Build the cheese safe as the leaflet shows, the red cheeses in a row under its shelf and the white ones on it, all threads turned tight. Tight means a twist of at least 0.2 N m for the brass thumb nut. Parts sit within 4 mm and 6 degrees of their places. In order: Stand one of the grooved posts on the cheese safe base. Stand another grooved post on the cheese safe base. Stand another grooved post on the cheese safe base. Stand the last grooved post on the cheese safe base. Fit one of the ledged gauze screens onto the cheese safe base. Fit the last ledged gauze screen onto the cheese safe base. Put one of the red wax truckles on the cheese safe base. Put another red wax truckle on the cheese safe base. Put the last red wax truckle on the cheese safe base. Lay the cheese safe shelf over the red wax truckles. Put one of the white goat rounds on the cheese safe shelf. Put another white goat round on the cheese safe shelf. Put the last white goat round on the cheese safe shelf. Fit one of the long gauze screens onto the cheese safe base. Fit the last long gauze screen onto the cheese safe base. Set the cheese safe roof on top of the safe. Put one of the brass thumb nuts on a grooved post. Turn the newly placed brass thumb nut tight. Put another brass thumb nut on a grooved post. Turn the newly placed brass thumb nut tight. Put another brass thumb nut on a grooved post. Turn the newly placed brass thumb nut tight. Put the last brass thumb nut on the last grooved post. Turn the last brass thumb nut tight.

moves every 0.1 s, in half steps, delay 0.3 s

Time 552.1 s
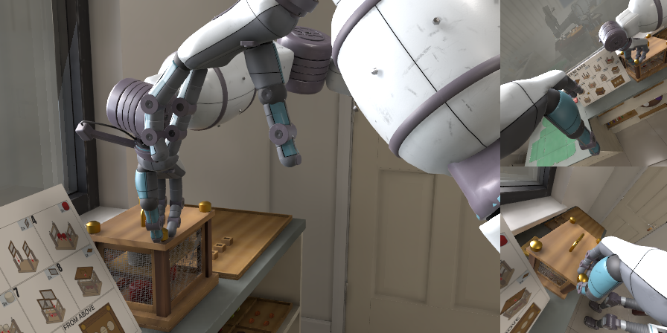C514 R463591509501600497522503598017t521539652i534577654m509576654e527521569 L494536415500600500595500468119t521514652i530370654m506370654e576562353

R501496502500472500500t500499500
R501496502500444500500m500501500e503498544
R503498503498418501500t500499500i500501500m500501500
R503500501497402499500t500499500i500502500m500502500e508506588
R501498502500394500500t500497500i500503500m500503500
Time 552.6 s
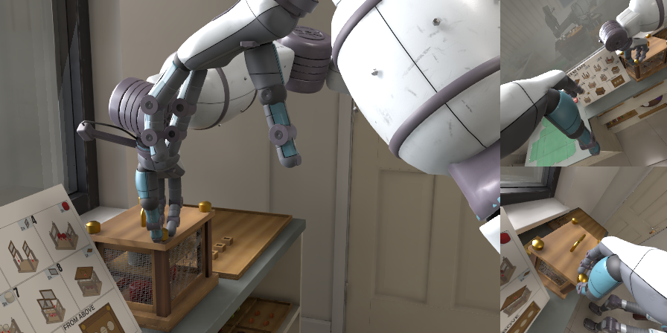C514 R463591509501600497514502599020t521538653i534578654m509578655e527520571 L494536415500600500595500468119t521514652i530370654m506370654e576562353

R499500503498392501500
R501502502498392501500i500503500m500504500
R501500502498392501500t500499500e530502606
R500500500496392500500t500499500m500502500
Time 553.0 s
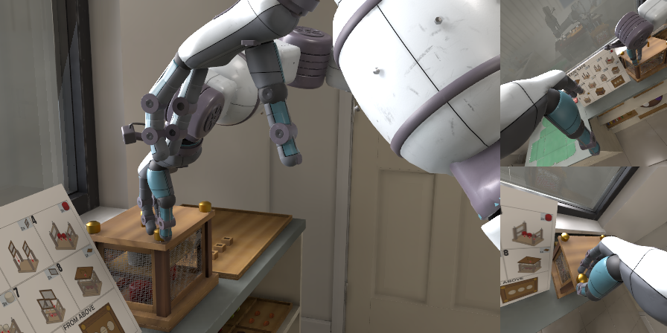C514 R463591509504600499440503580024t521536653i534581654m509580655e530520592 L494536415500600500595500468119t521514652i530370654m506370654e576562353

R500498500496394500500e531524597
R499498503496402500500t500498501
R499500503496412500500e525532566
R498502501496418500500
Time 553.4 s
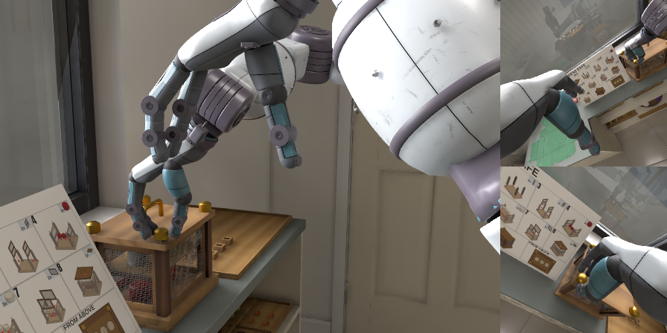C514 R463591509505600502401505512029t521534653i534583654m509583655e536522613 L494536415500600500595500468119t521514652i530370654m506370654e576563353

R497498499496424500500
R498506501497428499500
R496502500497428499500
R497500499497428499500
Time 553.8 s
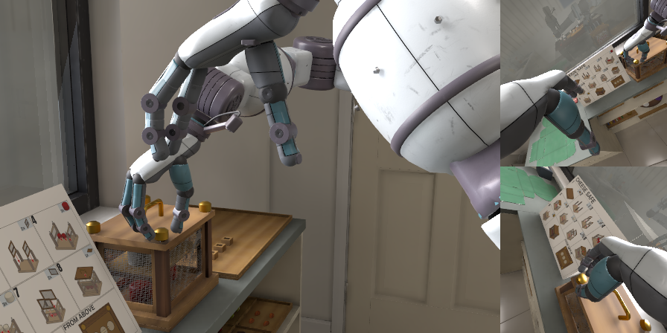C514 R463590510503600504411505455030t521532654i534583654m509583655e539527621 L494535415500600500595500468119t521514652i530370654m506370654e577562353

R499500498497428497500
R499502498498426496500
R499502498499422498500
R498502496499418498500
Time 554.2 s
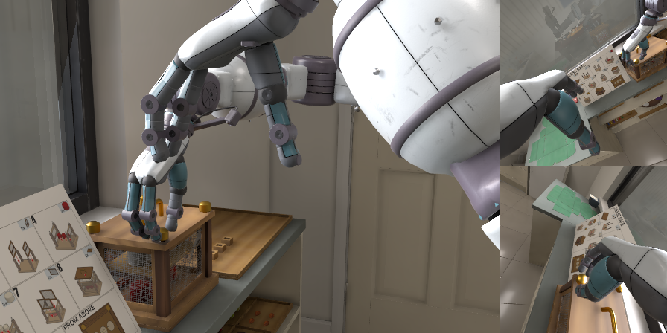C514 R462591510501600504453504412030t521532654i534583654m509583655e538541622 L494536415500600500595500468119t521514652i530370654m506370654e577562353

R498502496501412497500
R500500496501404497500t500502500m500499500e462510401
R500500496501408497500t500506500i500496500m500495500
R500502496501422497500t500507500i500495500
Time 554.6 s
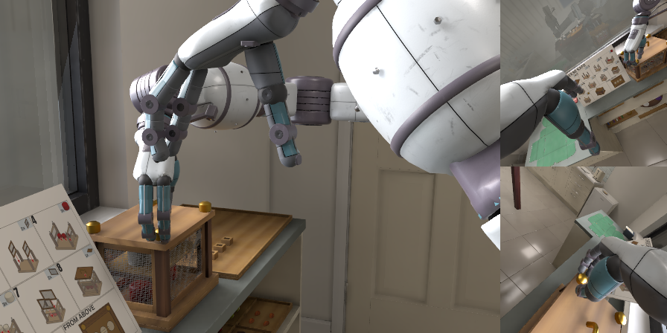C514 R462591510499600503502503400030t521532654i534583654m509583655e534549614 L494536415500600500595500468119t521514652i530370654m506370654e577562353

R501498497504450498500t500506500m500495500
Rt500506500i500495500m500494500
R503500501504516498500t500501499i499500500e503492514
R500502500502548499500m500494500
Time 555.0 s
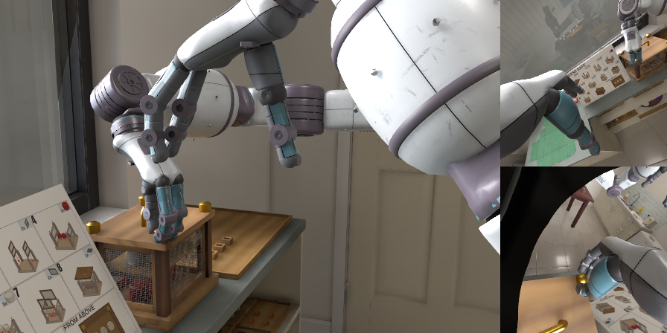C514 R462591509498600501562502422023t521537654i534580655m509580655e528551595 L494536415500600500595500468119t521514652i530370654m506370654e576562353

R501500502500574500500t501506498i499498499m500499499e524504585
R501500502500594500500t502510498i500495499m500498498
R502498504497598499500t502514497i500494499m500498498e534476600
R503498501496592500500
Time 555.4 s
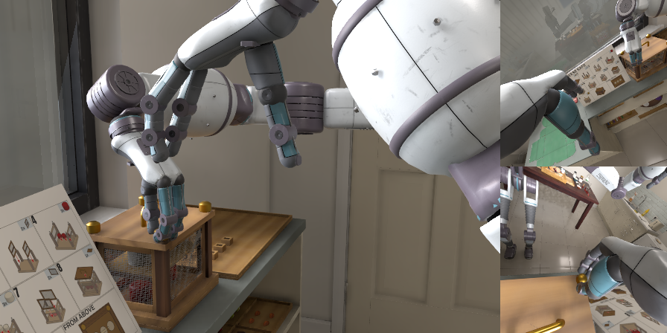C514 R462591509499600504551504414019t520537653i533579655m509574655e529550601 L494536415500600500595500468119t521514652i530370654m506370654e576563353

R503498501496586502500t503511498e534452573
R504500498498580501500i498493498
R502500499498574501500
R501500497498574501500e518440523
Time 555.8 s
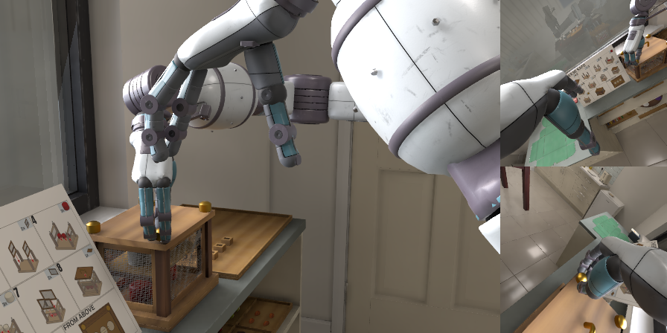C514 R462592510502600505485505401016t520540653i534579655m509575654e536543619 L494536415500600500595500468119t521514652i530370654m506370654e576562353

R501500497498574501500
R502500499498572501500e503482501
R501500497500574500500e493524492
R501500497500580500500
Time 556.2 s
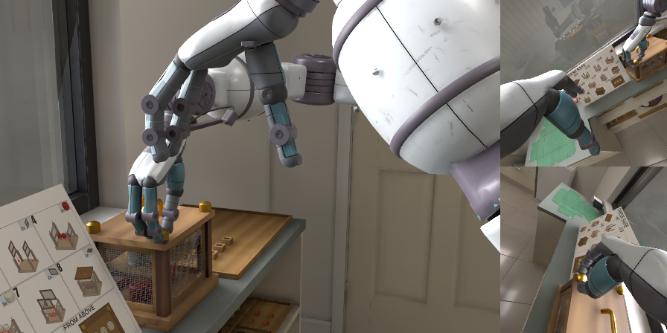C514 R462592510503600504440505420016t520540654i534579655m509574654e539534623 L494536415500600500595500468119t521514652i530370654m506370654e576562353

R501500497501586502500
R500500496503592501500t504511497
R500500496503602501500
R498500496503608501500e466478406
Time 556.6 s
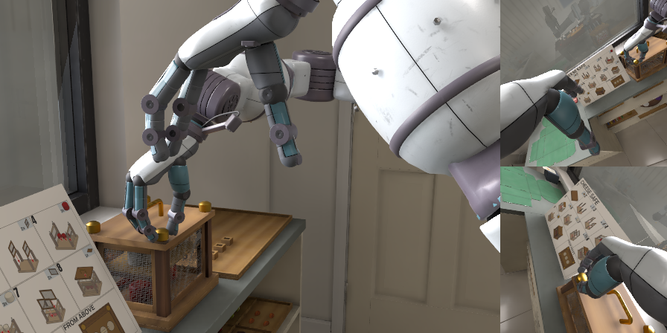C514 R463591510505600501404505471016t520540654i534579655m509574654e538532620 L494536416500600500595500468119t521514652i530370654m506370654e576562353

R498500496503610501500
R498500496504610500500e469484387
R498500496504610498500e475478385
R497500497504610498500e480492392
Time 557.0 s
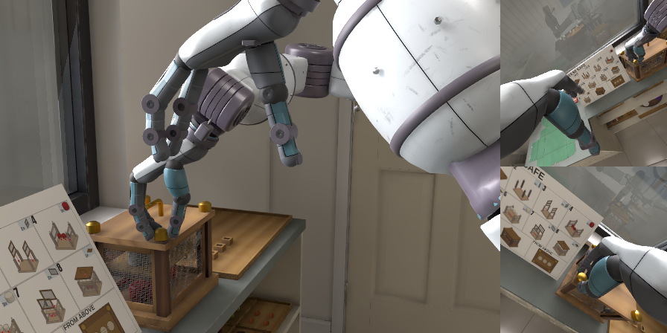C514 R463591510505600498407505535016t520540653i534579655m509574654e533529608 L495536415500600500595500468119t521514652i530370654m506370654e576562353

R497500499504610498500t505511497i499492498e483498395
R497500499504600500500e491474404
R497500499504584500500e502462419 Le500502500
R497498499502558499500t503506499i499496499m500499500e503470443
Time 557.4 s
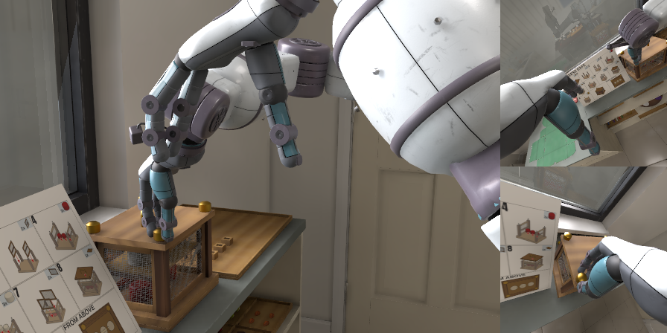C514 R463591509503600496460505592016t520540653i534579655m509574654e527527586 L495536415500600500595500468119t521514652i530370654m506370654e576562353

R498496501500528500500t499500500i499500500m500501500
Rt500499500i500501500
Rt500499500
Ri500501500m500501500
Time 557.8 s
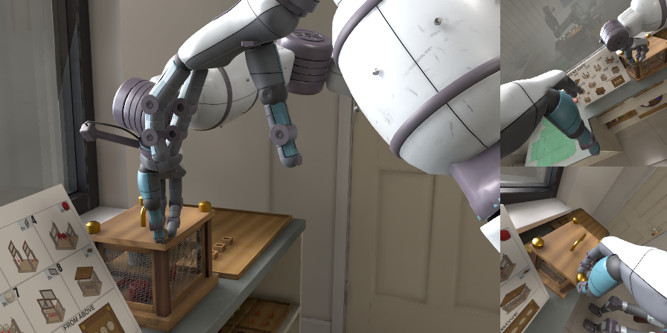C514 R463591509501600497519503598016t520540653i534579655m509574654e527521571 L494536415500600500595500468119t521514652i530370654m506370654e576562353

Rt501500500i500502500m500502500
Rt501496500i500505500m500506500
Rt502493500m500509500
Rt502494499m500507500
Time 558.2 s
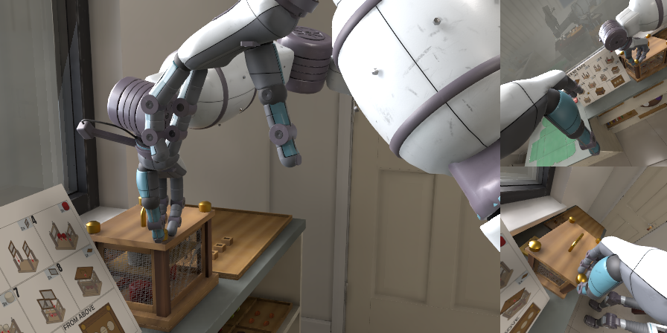C514 R463591509500600497523503597020t519537654i534580655m509576654e527521570 L494536415500600500595500468119t521514652i530370654m506370654e576562353

Rt501498499i500499499m500503500
R500500500500488500500
R498500501500462500500t500501500m500499500
R498500501500432500500e502500547
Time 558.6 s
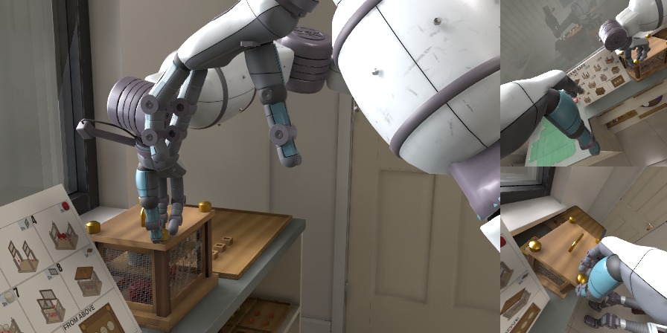C514 R463591509500600497523503597032t521532653i534585655m509584654e527521570 L494536415500600500595500468119t521514652i530370654m506370654e576562353

R501500502500410500500
R501500502500398500500e510508593
R501494502498392501500
R503500501498390501500
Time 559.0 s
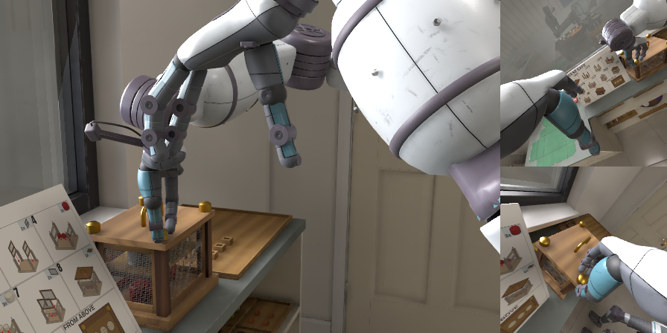C514 R463591509502600497487503599030t521532653i534583654m509583654e528520579 L494536415500600500595500468119t521514652i530370654m506370654e576563353

R501502502498392501500e529496607
R500500500497392499500e531502604
R500498500497392499500
R501498502496396500500e530526596
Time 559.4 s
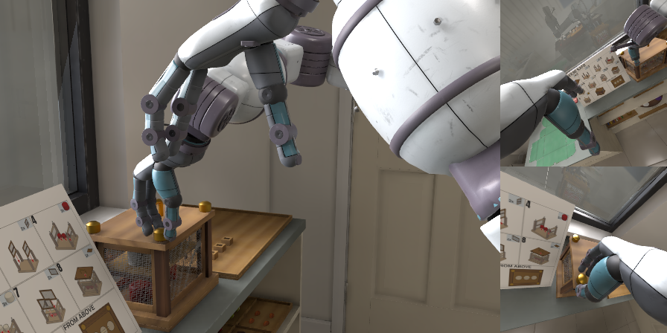C514 R463591509504600499427504568030t521532653i534583654m509583654e530520594 L494536415500600500595500468119t521514652i530370654m506370654e576562353

R499498503496406500500
R499500503496414500500
R498504501496420500500e514544544
R497500499496424500500
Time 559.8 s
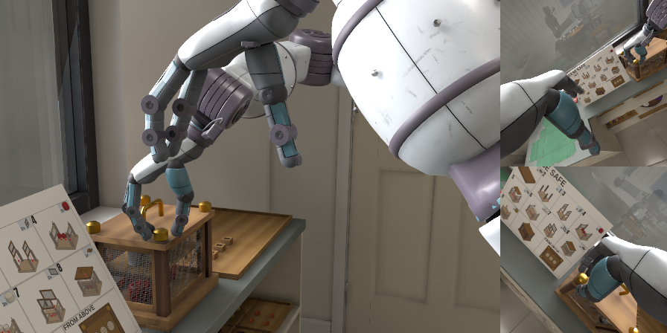C514 R463591510505600503401505487030t521532653i534583654m509583654e538524617 L494536415500600500595500468119t521514652i530370654m506370654e576562353

R498500501496428500500
R498498501497428499500e499548507
R498500501497428499500e490560491
R497500499497428499500
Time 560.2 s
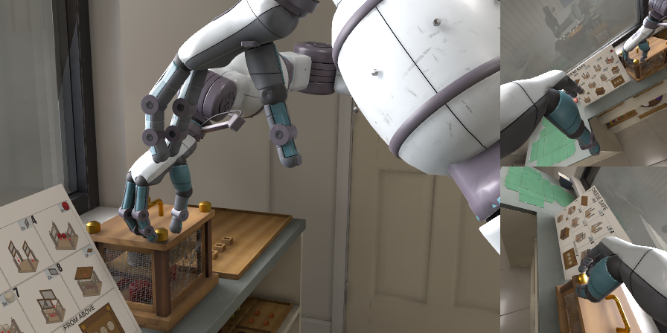C514 R463591510503600504421505439030t521532653i534583654m509583654e539530623 L494536415500600500595500468119t521514652i530370654m506370654e576563353

R499506498499424498500
R498500496499420498500
R499500498501414497500
R499500498501406497500e462518407
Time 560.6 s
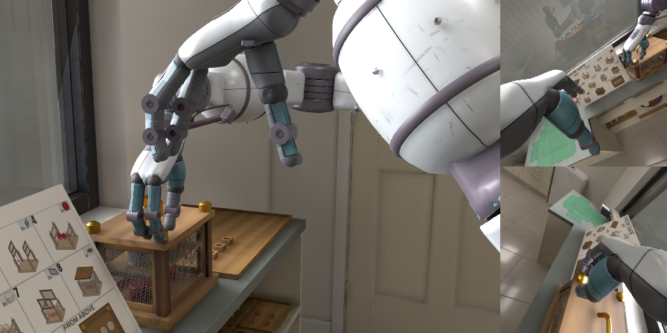C514 R462591510500600504470504405030t521532653i534583654m509583654e537545620 L494536415500600500595500468119t521514652i530370654m506370654e576563353

R500500496501404497500t500501500i500499500m500499500
R500502496501414497500t500504500i500497500m500496500
R500504496501432497500e476490415
R501502497501462497500t500504500i500497500m500496500
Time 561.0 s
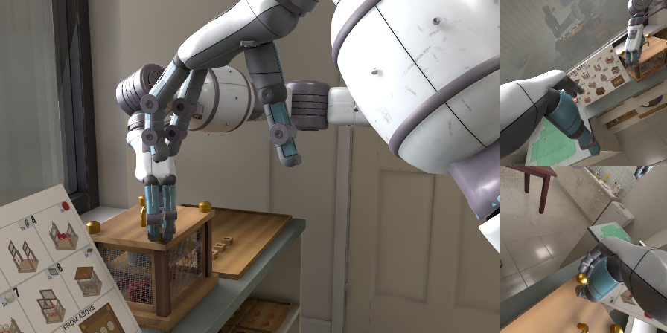C514 R462591510498600503526504404030t521533653i534583654m509583654e532550608 L494536415500600499595500468119t521514652i530370654m506370654e576562353

R502500499504494498500t500504500i500496500m500496500
R502500504504528498500t500501500m500496500
R501500502502558499500t500498500i500496500m500496500e517504564
R501500502500582500500t501500500i500501500m500501500
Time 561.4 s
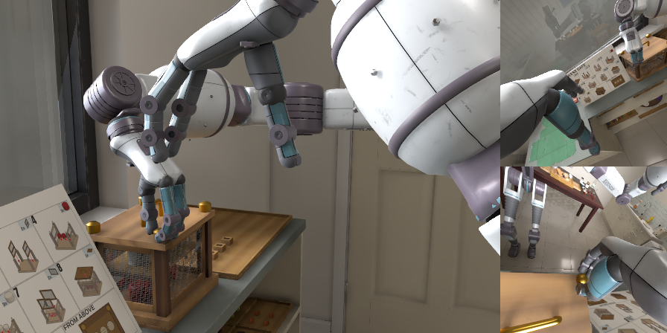C514 R462591509498600501569502427023t521536653i534580654m509579654e527550593 L494536415500600500595500468119t521514652i530370654m506370654e576562353

R501500502498596501500t501505499i499500500m500500499e533488603
R501500502498596501500t501509498i499498499m500498498e538468599
R501498502496588502500t501510498i499496499m500496499
R502498499496582502500i500495499e529456561
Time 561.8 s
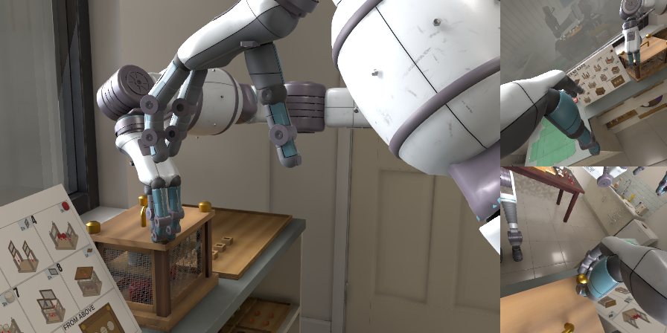C514 R462591510499600505537505407021t521536653i534577655m509576655e530550603 L494536415500600500595500468119t521514652i530370654m506370654e576563353

R502498499496578502500m500496499
R502498499498574501500e521436530
R502498499498574501500
R502498499498572501500e509458507
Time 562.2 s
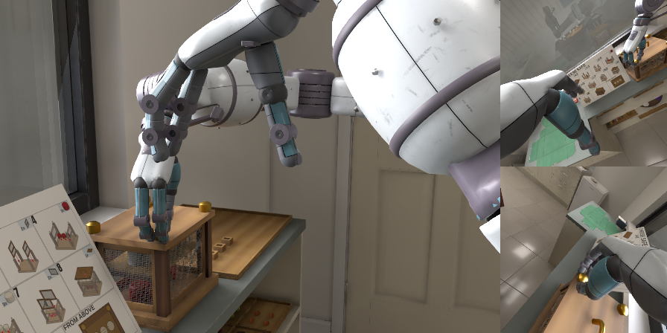C514 R462592510502600505472506404018t521539653i534578654m509577654e537542620 L494536415500600500595500468119t521514652i530370654m506370654e576563353

R501498497498572501500e500502500
R499500498501576502500e490522487
R499500498501582502500
R501498497501586502500
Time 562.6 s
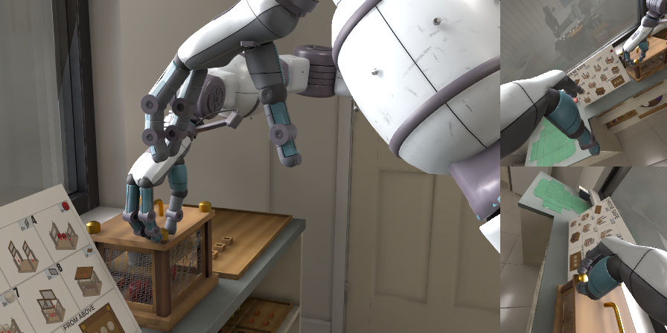C514 R463592510504600503422505438018t521539653i534578655m509577654e540532623 L494536415500600500595500468119t521514652i530370654m506370654e576562353

R501498497502596499500e474472435
R501500497502604499500
R498498496504608500500e465478398
R498498496504610500500
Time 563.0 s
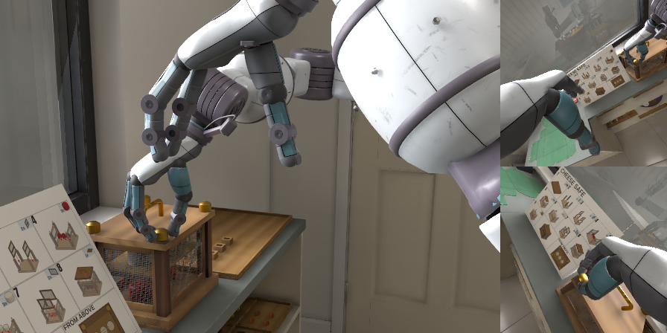C514 R463592510505600500401505486017t521539653i534578655m509576654e537532619 L494536415500600500595500468119t521514652i530370654m506370654e576562353

R499500498504610498500e471482387
R499500498504610498500e477478386
R499498498504610498500e480498392
R499500498504608498500e487494399
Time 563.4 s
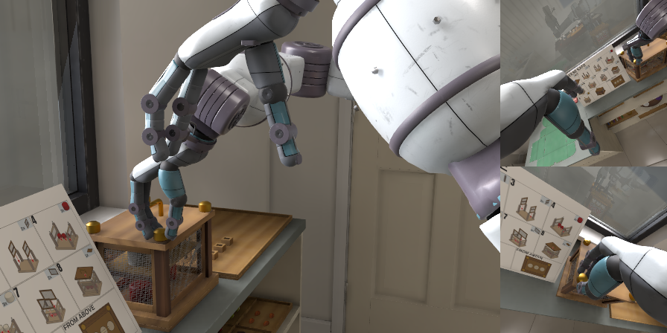C514 R463592509504600497426505567018t521539653i534577655m509576654e529528595 L494536415500600500595500468119t521514652i530370654m506370654e576562353

R499500498504594498500e496470411
R499496498504574498500t502506498i499497499e503458428 Le502500499
R500496500502544499500t501502500i500499500m500499500
Rt500499500i500501500m500500499e502490484
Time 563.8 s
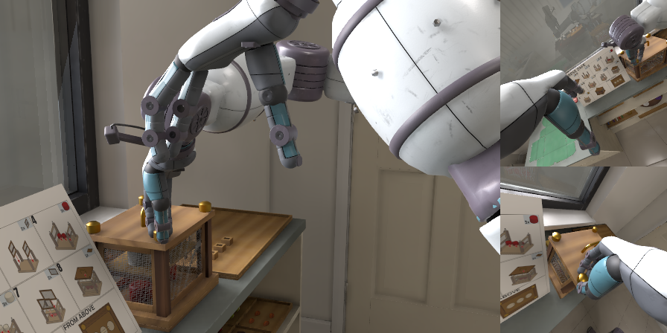C514 R463592509501600496496504600017t521539653i534577655m509576654e527524575 L494536415500600500595500468119t521514652i530370654m506370654e576562353

R501496502m500500499
Rt500499500i500501500m500501500
Ri500501500m500501500
Rt500498500i500503500m500503500
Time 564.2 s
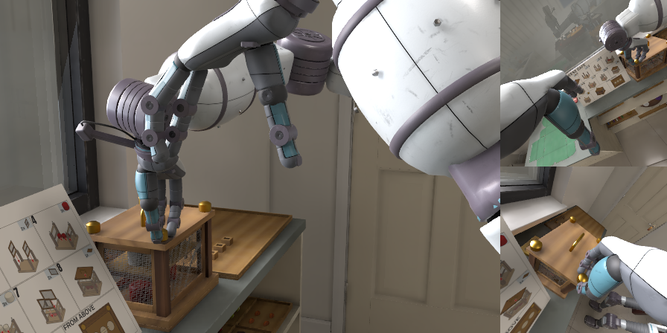C514 R462591509500600497522503597020t520538653i534578655m509577654e527521570 L494536415500600500595500468119t521514652i530370654m506370654e576562353

Rt501496500i500504500m500504500
R500500500
Rm500503500
R500500500500488500500m500502500
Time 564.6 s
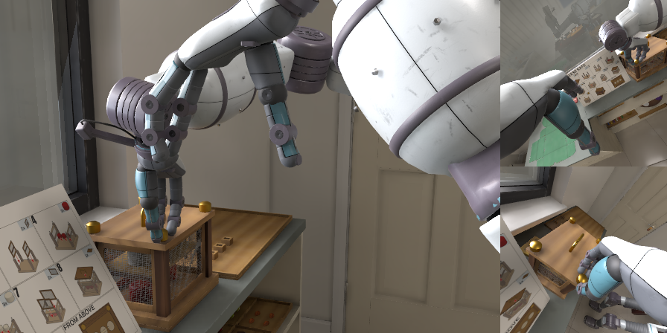C514 R463591509501600497522503597023t520536653i534580655m509579654e527521570 L494536415500600500595500468119t521514652i530370654m506370654e576562353

R500500500500462500500e502496527
R500498500500434500500e504500552
R503498501500410500500
R503498501500396500500i499501500e510500589
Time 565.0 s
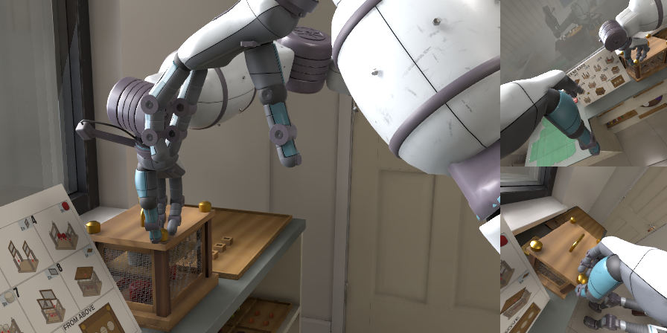C514 R463591509501600497519503598029t521533653i534582655m509583654e527521570 L494536415500600500595500468119t521514652i530370654m506370654e576562353

R503498501498392501500
R501500502498392501500
R499500503498392501500e528494605
R501500502497392499500
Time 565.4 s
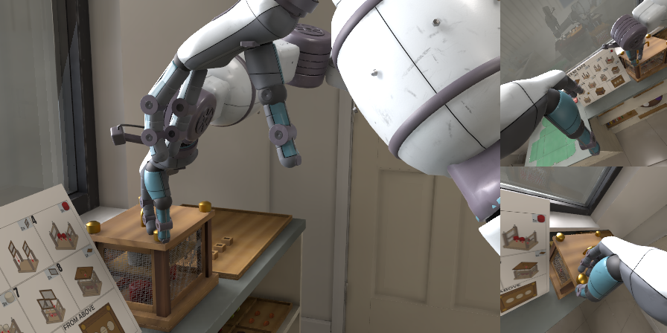C514 R463591509504600498450503587030t521533653i534583655m509583654e529520589 L494536415500600500595500468119t521514652i530370654m506370654e576563353

R501498502496392500500e534514605
R501502502496396500500
R499500503496406500500
R498500501496414500500e519540557
